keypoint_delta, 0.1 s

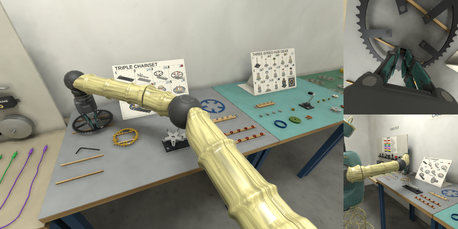R -398 488 591, 1 100 1, 85 -1 52, 15. Base. Camera 1383, 0 59 81, 100 0 0

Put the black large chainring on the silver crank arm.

R512457480513500510487500493 B500500500
